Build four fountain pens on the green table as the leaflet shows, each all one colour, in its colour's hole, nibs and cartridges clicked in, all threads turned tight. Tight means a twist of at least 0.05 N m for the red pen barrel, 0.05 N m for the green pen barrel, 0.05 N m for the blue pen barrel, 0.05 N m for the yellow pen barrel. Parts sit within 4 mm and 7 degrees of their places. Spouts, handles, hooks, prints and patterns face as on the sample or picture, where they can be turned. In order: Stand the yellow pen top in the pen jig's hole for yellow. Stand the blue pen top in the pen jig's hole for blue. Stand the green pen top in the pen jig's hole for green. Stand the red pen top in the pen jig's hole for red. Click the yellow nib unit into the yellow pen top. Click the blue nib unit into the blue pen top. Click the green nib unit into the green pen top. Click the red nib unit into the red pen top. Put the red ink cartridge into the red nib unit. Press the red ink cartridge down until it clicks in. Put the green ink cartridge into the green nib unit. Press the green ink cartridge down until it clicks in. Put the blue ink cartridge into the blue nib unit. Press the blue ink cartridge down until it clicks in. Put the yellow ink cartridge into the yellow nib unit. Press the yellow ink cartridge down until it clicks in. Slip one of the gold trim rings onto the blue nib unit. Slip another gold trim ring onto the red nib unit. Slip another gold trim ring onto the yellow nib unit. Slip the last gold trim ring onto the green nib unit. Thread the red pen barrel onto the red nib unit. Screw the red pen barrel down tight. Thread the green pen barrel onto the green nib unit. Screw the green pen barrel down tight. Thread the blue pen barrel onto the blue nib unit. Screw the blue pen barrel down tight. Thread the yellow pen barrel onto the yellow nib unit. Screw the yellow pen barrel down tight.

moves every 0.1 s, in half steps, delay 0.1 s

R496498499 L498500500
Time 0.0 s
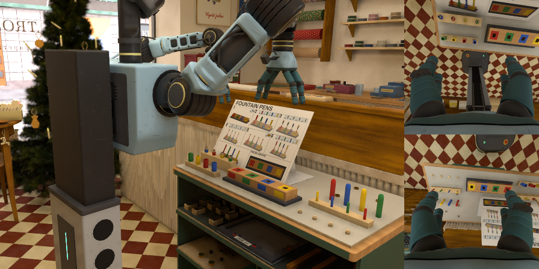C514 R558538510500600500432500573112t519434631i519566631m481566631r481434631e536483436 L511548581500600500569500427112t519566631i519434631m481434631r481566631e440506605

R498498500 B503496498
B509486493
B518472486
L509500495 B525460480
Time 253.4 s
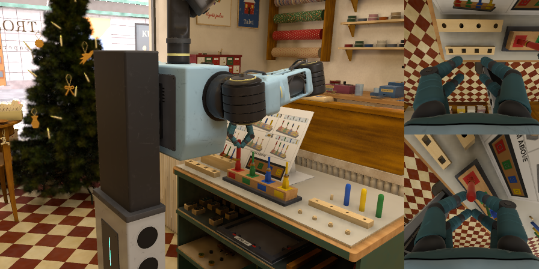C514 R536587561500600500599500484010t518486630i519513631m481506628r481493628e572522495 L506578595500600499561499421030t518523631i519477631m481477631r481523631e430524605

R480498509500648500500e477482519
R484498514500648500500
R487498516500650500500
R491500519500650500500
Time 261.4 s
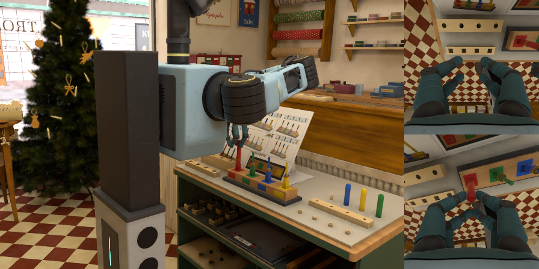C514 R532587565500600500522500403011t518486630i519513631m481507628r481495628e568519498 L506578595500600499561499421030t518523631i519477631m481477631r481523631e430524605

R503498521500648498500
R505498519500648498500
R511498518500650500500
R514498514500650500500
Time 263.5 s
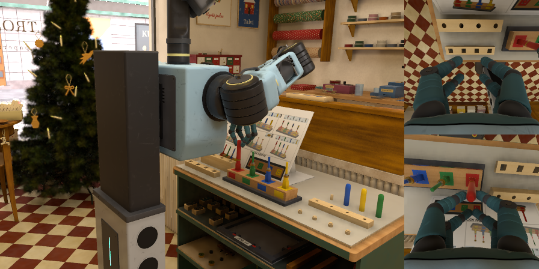C514 R540587569500600500431500572015t518484630i519515631m481509629r481493628e564512499 L506578595500600499561499421030t518523631i519477631m481477631r481523631e430524605

R481498505500374500500t500498500i500504500m500506501r500493501
R479498503500364500500m500506502r500492502
R476500498500360500500m500506502r500492502
R477500494500360500500t501499500r500494502
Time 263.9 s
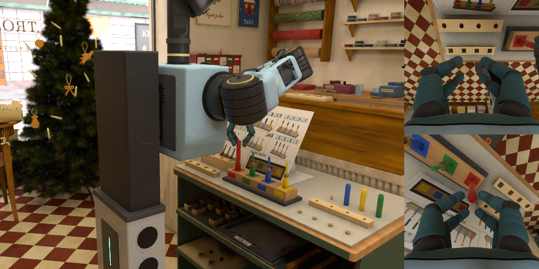C514 R537587570500600500401500511022t518481631i519519631m481516630r481485629e564516500 L506578595500600499561499421030t518523631i519477631m481477631r481523631e430524605

R477498491502360500500m500503501
R480498487502360500500r500498501
R485498482502360500500m500502500
R487500478500358500500
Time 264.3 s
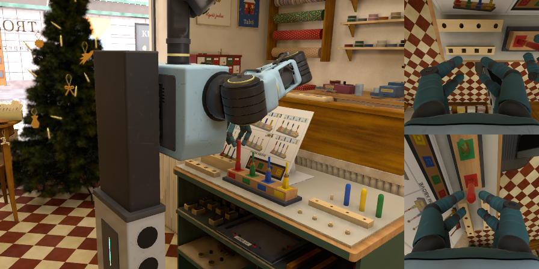C514 R533587569500600500424500435024t519480631i519520631m481519631r481481631e565518500 L506578595500600499561499421030t518523631i519477631m481477631r481523631e430524605

R491498476500358500500m500501500r500499500
R493500477500358500500
R498498475500360500500
R504498476500360500500
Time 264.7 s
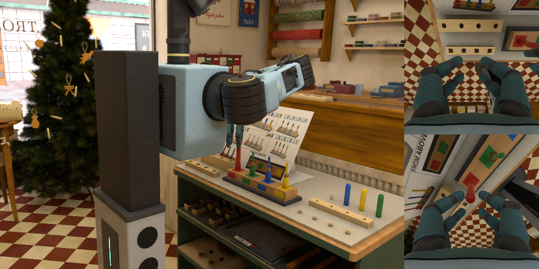C514 R532587566500600500497500400024t519480631i519520631m481520631r481480631e568520498 L506578595500600499561499421030t518523631i519477631m481477631r481523631e430524605

R508500477500360500500
R511500477500360500500e518506485
R515500480500360500500e516506486
R518498485500360500500e517504484
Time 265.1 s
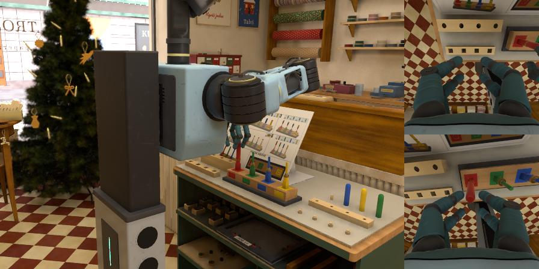C514 R533587563500600500570500429024t519480631i519520631m481520631r481480631e571521496 L506578595500600499561499421030t518523631i519477631m481477631r481523631e430524605

R520498489500358500500
R521498493500358500500
R521500497500358500500
R520500501500368500500
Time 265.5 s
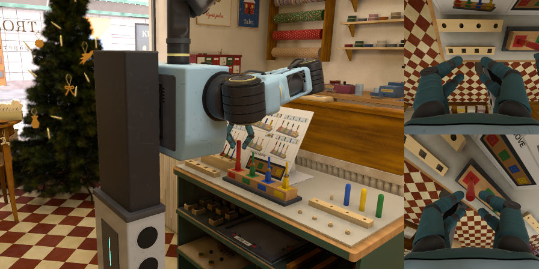C514 R537587561500600500600500503024t519480631i519520631m481520631r481480631e573523494 L506578595500600499561499421030t518523631i519477631m481477631r481523631e430524605

R516500502500406500500
R508498501500450500500
R502498498500482500500
hold
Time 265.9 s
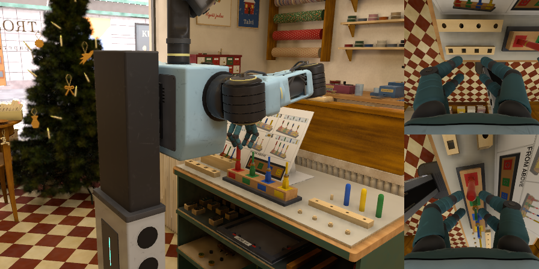C514 R539587562500600500585500552024t519480631i519520631m481520631r481480631e574524494 L506578595500600499561499421030t518523631i519477631m481477631r481523631e430524604

hold
hold
R500500498500496500500t500504500i500495500m500496500r500505500
R500500498500492500500
Ri500495500m500496500
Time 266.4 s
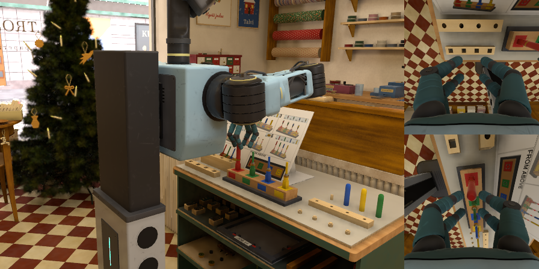C514 R539587562500600500584500554020t519482631i519518631m481519631r481482631e574524494 L506578595500600499561499421030t518523631i519477631m481477631r481523631e430524605

Rt500504500i500496500m500496500r500504500
R499498496502508500500t500501500i500497499m500498499r500502499
R497498495502522500500t500504499i500492498m500493498r500507498
R491498493500560500500t500506497i500489495m500490496r500510496
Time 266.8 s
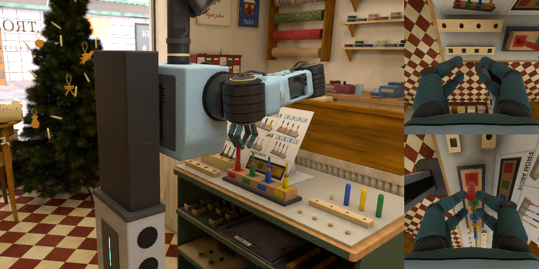C514 R539587562500600500584500554014t519485631i519514631m481515630r481486631e574524494 L506578595500600499561499421030t518523631i519477631m481477631r481523631e430524605

R485500492500596500500t500504499i500494498m500495499r500505499
R479500493500624500500t500505499i500494498m500497499r500503499
R478498497500634500500t500505499i500493498m500498500r500502500
R478498501500638500500t500506498i500491497m500497499r500504499
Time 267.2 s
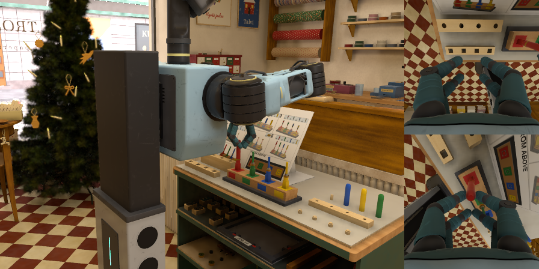C514 R537587561500600500600500503011t519486631i519513631m481508629r481492629e573523494 L506578595500600499561499421030t518523631i519477631m481477631r481523631e430524604

R479498505500638500500t500506497i500489495m500496498r500504498
R480498509500638500500t500507497i500488495m500495498r500505498
R484498512500638500500e479488517
R487498516500638500500e477484517
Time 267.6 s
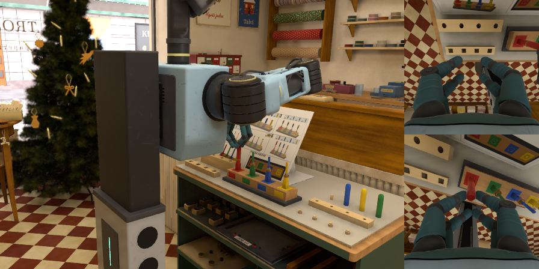C514 R533587562500600500571500430010t519486630i519512631m481507628r481494628e570521497 L506578595500600499561499421030t518523631i519477631m481477631r481523631e430524605

R491500517500638500500r500504498
R495500519500638498500
R499500518500638500500
R505498519500638498500
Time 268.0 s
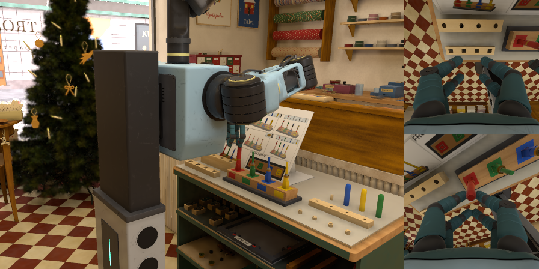C514 R532587566500600500499500400010t519486630i519512631m481507628r481494628e566519499 L506578595500600499561499421030t518523631i519477631m481477631r481523631e430524605

R509498518500638500500
R512498514500638500500
R515498510500638500500
R517498509500638498500
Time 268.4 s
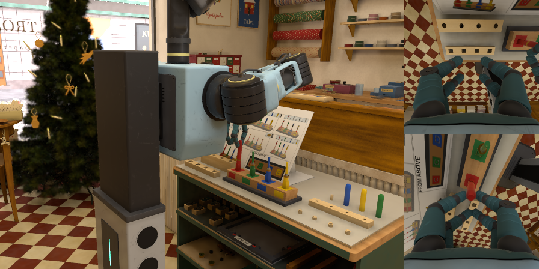C514 R533588569500600499428499431010t519486630i519512631m481507628r481494628e564518501 L506578595500600499561499421030t518523631i519477631m481477631r481523631e430524605

R519498505500638498500
R522498499500638498500
R521498493500638500500t500507498m500495498r500505498
R522498489500638500500i500492497
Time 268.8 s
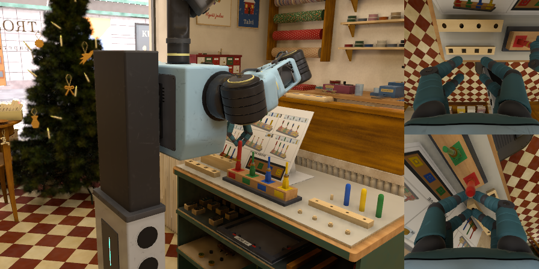C514 R536588571500600500400500494005t519488629i519509629m481507628r481494628e564516501 L506578595500600499561499421030t518523631i519477631m481477631r481523631e430524605

R518498487500630500500m500494498r500506498
R512498488500594500500
Rt500501500i500497499m500497499r500503499
Rt500500501i500500501m500499500r500501500
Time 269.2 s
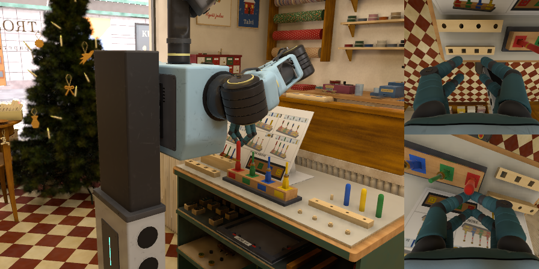C514 R540588570500600500425500566000t518492629i519504628m481507629r481494629e564513499 L506578595500600499561499421030t518523631i519477631m481477631r481523631e430524605

Rt500499501i500503501m500501500r500499500
R497500495500500500500m500501501r500499501
Ri500502501
Rt501498500i500504501m500502501r500497501
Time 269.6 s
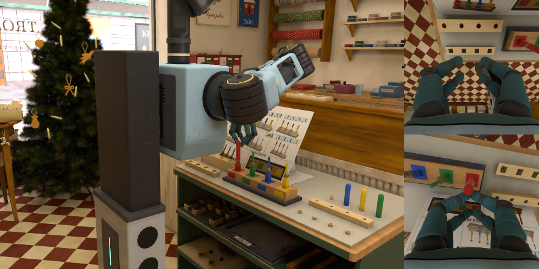C514 R540587570500600500428500569000t518491630i519507629m481508630r481493630e564513499 L506578595500600499561499421030t518523631i519477631m481477631r481523631e430524604

R497500493500500500500t501488501i500513502m500512501r500487501
R497500493500504500500t501486501m500512501r500488501
R495498495500486500500t501487501i500510501
R492498501500450500500t500495501
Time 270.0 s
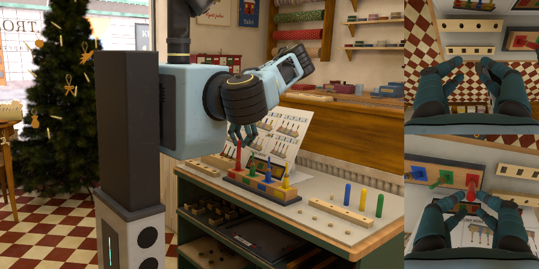C514 R540588569500600500428500569024t519478631i519518631m481519631r481482631e564513499 L506578595500600499561499421030t518523631i519477631m481477631r481523631e430524604

R489498504500420500500t500501500
R489500504500414500500t500504500
R490500502502428500500
R492498501502448500500
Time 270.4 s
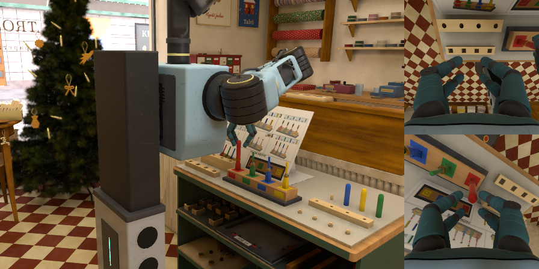C514 R538587570500600500405500531025t519479631i519520631m481520631r481480631e564515500 L506578595500600499561499421030t518523631i519477631m481477631r481523631e430524605

R494498497500466500500
R496498497500482500500
R496500497500490500500
R498500498
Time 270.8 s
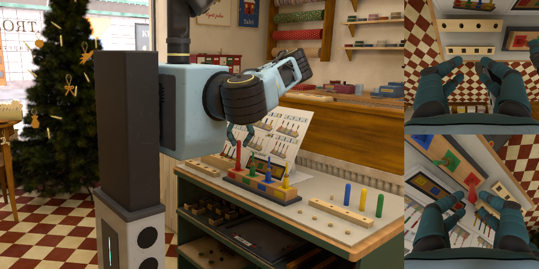C514 R537587570500600500401500516024t519480631i519520631m481520631r481480631e564516500 L506578595500600499561499421030t518523631i519477631m481477631r481523631e430524605

hold
hold
R498498498500496500500t500505500i500495500m500496500r500504500
R496498499500494500500
R496498501500494500500t500505500m500496500r500504500
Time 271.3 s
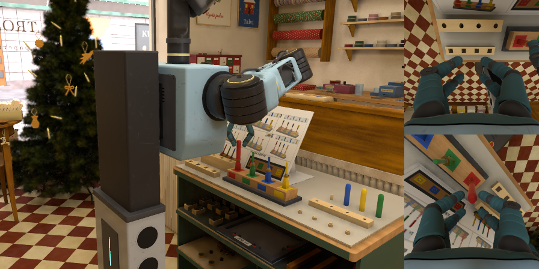C514 R537588571500600500401500514018t519483631i519517631m481518631r481483631e564516500 L506578595500600499561499421030t518523631i519477631m481477631r481523631e430524605

Rt500504500i500496500m500496500r500504500
Rt500502499i500498499m500498499r500502499
R501498496502504500500t500508497i500487495m500488496r500512496
R503498494502524500500t500513494i500479490m500481491r500519491
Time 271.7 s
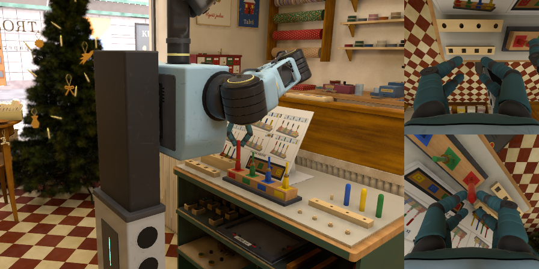C514 R537587571500600500401500513012t519486631i519515631m481513630r481487630e563516501 L506578595500600499561499421030t518523631i519477631m481477631r481523631e430524605

R507498495500548500500t500509496i500484494m500487495r500513495
R509500493500564500500t500510496i500485494
R511500494500568500500
R511500492500568500500i500484493m500493497r500507497
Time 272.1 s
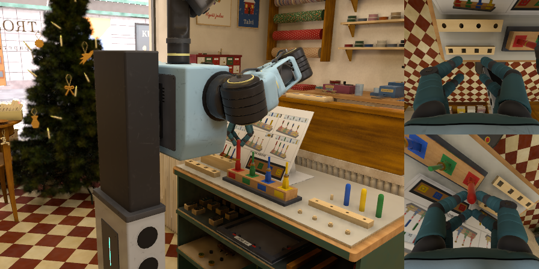C514 R538587571500600500407500538010t519487630i519514630m481506627r481494627e564515500 L506578595500600499561499421030t518523631i519477631m481477631r481523631e430524605

R509500491500562500500
R505498493500544500500t500508498i500487496m500497499r500503499
hold
Rt500509497i500486495m500495498r500505498
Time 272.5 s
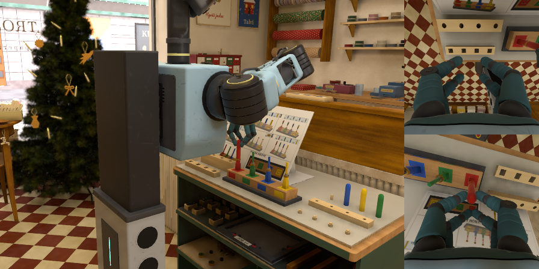C514 R539587570500600500424500565010t518487630i519514631m481507628r481494628e564514499 L506578595500600499561499421030t518523631i519477631m481477631r481523631e430524605

R500500498500502500500t501510496i500484493m500493497r500507497
hold
Rt501509496i500485493m500494497r500506497
R500500498500498500500t500505498i500492497m500497499r500503499
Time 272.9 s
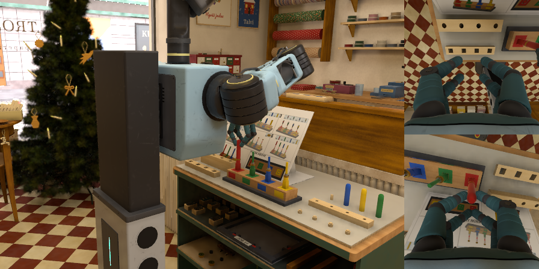C514 R539587570500600500425500567010t518487631i519513631m481506628r481494628e564514499 L506578595500600499561499421030t518523631i519477631m481477631r481523631e430524605

R498500498500494500500t499500500i500500501m500501500r500499500
R498500498500492500500t500498500i500502500m500502500r500498500
Rt500496500i500504500m500504500r500496500
R500492498t501490500i500510499m500511501r500488501
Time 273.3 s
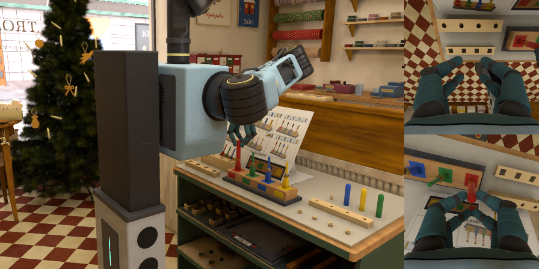C514 R539588570500600500423500564015t518485631i519516631m481509628r481492628e564514500 L506578595500600499561499421030t518523631i519477631m481477631r481523631e430524605

R501478496t500490500m500513502r500487502
R503460494500498500500t500494500i500506500m500511502r500488502
R505448491500494500500t500498500m500508502r500492502
R519450481500482500500
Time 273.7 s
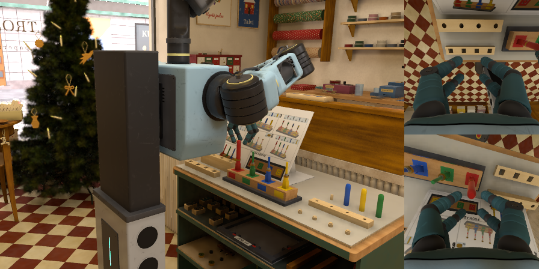C514 R540583570500600500422500563032t518476631i519524631m481521630r481479630e564512499 L506578595500600499561499421030t518523631i519477631m481477631r481523631e430524605

R537464467500466500500r500497501
R565482447500448500500
R588492428500428500500
R604498412500414500500m500501500e574498412
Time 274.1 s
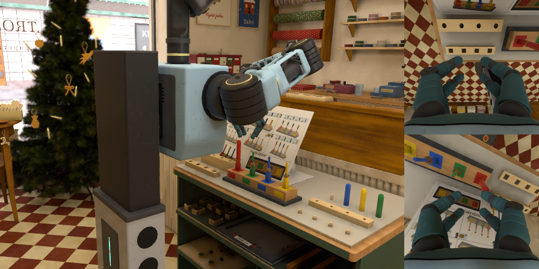C514 R549578563500600500409500540032t518476631i519524631m481523631r481477631e572509490 L506578595500600499561499421030t518523631i519477631m481477631r481523631e430524605

R610500403500406500500e571500402
R612500400500402500500
R615500396500400500500
R615500394498400498500
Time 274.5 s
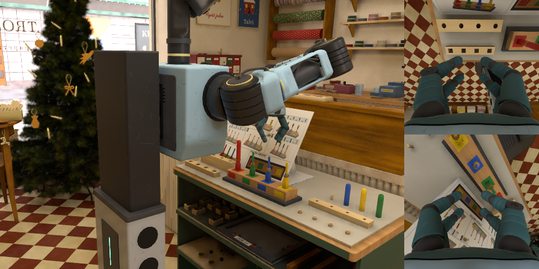C514 R567578547499600501401500486032t518476631i519524631m481524631r481477631e584510472 L506578595500600499561499421030t518523631i519477631m481477631r481523631e430524604

R618500390498400498500
R618500388498400498500
R620500387498400500500
R620500385498400500500
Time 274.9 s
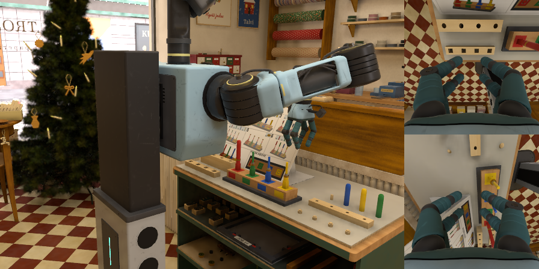C514 R587578529500600501425500434032t518476631i519524631m481524631r481477631e590514452 L506578595500600499561499421030t518523631i519477631m481477631r481523631e429524604

R623500383498400498500
R625500383498400498500e498522405
R627500382500400498500e493518414
R624504385498402498500
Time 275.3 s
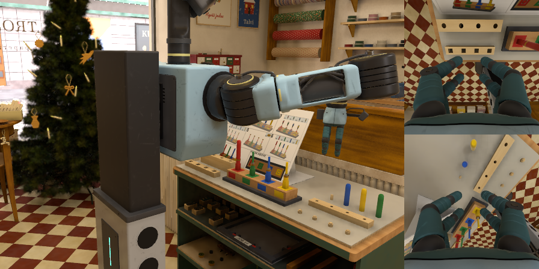C514 R608578510500600501474500403032t518476631i519524631m481524631r481477631e591518435 L506578595500600499561499421030t518523631i519477631m481477631r481523631e429524604

R618514390498408498500
R601534408498422498500
R579560429498442500500
R552584453498462500500
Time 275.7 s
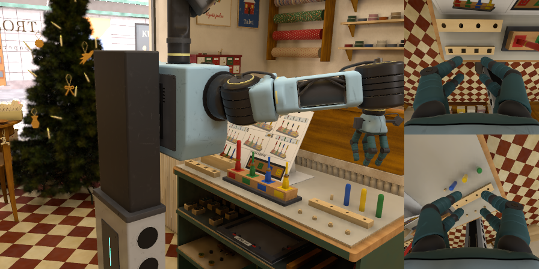C514 R624581495499600500518501402032t518476631i519524631m481524631r481477631e590521427 L506578595500600499561499421030t518523631i519477631m481477631r481523631e430524604

R528598474500480498500
R512592488500490498500
R503568494
R498542498
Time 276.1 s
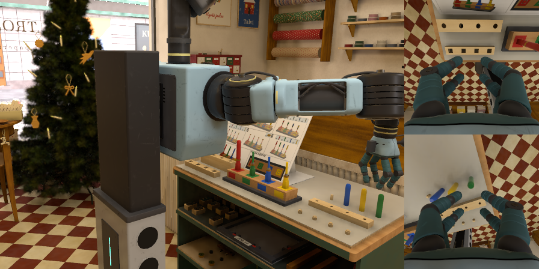C514 R630598490499600500530500405032t518476631i519524631m481524631r481477631e590527427 L506578595500600500561499421030t518523631i519477631m481477631r481523631e430524604

R498522500
R498512500
R498506500
hold
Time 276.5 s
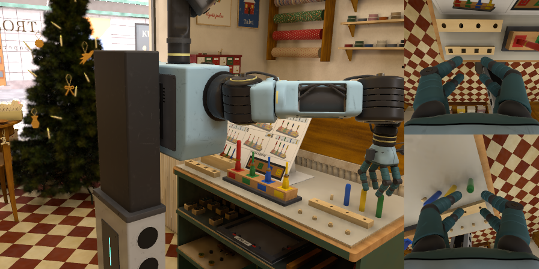C514 R630601490500600500530500405032t518476631i519524631m481524631r481477631e590528427 L506578595500600500561499421030t518523631i519477631m481477631r481523631e430524604

R498500500
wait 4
R498498502
hold
hold
hold
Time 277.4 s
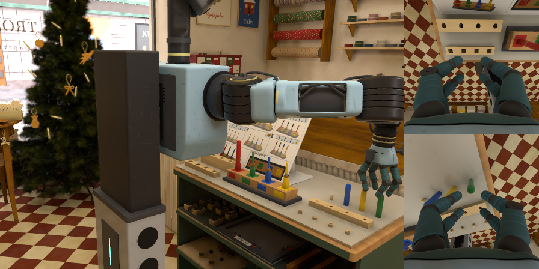C514 R630601491500600500530500405032t518476631i519524631m481524631r481477631e590528427 L506578595500600499561499421030t518523631i519477631m481477631r481523631e430524604

R498508500
R498518502
R498530502
R498536502
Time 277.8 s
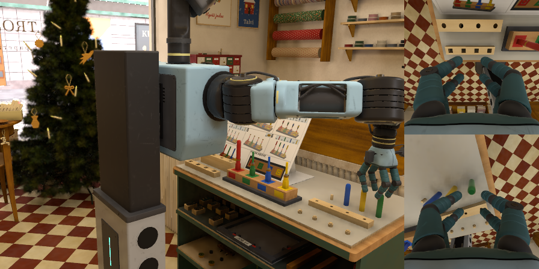C514 R630604491500600500530500405032t518476631i519524631m481524631r481477631e591529428 L506578595500600500561499421030t518523631i519477631m481477631r481523631e430524604

R498532500
R500524498e501502508
hold
hold
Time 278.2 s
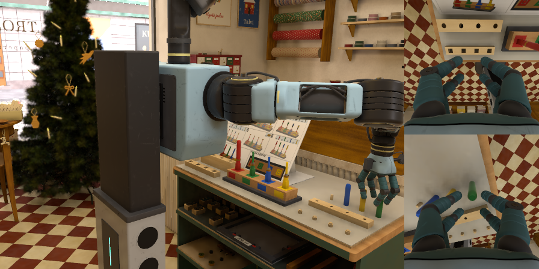C514 R630609491500600500530500405032t518476631i519524631m481524631r481477631e591530429 L506578595500600500561499421030t518523631i519477631m481477631r481523631e430524604

hold
hold
R498498500t500510500i500490500m500490500r500505500
R498496500
R498498500t500505500i500495500m500495500r500505500
